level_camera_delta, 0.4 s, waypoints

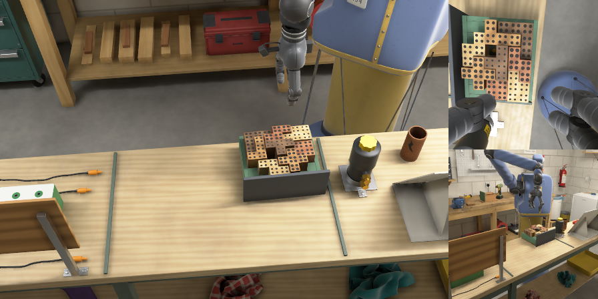R 147 980 992, 1 100 0, -9 0 100, 61, tips 0 -43 176, 15 41 178, -15 41 178. Base. Camera 1258, -2 78 62, 100 3 0

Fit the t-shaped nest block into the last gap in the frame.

done
